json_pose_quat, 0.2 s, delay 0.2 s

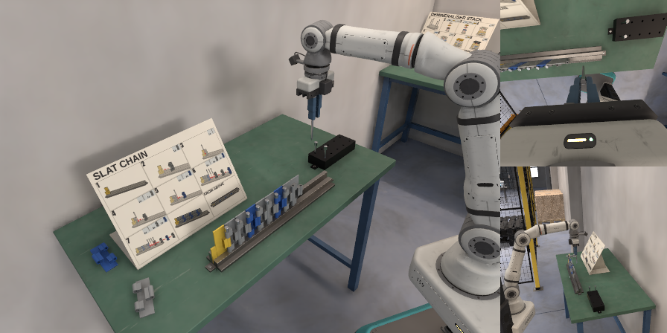R 348 -418 307, -1 0 -100, -90 -43 1, 11. Base. Camera 766 409 782, -20 -79 -58, -96 29 -6
{"arm": {"position": [0.348, -0.418, 0.307], "rotation": [0.002, 0.847, -0.532, -0.002], "gripper": 0.011}, "base": [0.000, 0.000, 0.000]}

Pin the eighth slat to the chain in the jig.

{"arm": {"position": [0.420, -0.354, 0.267], "rotation": [-0.001, 0.847, -0.532, -0.001], "gripper": 0.000}}
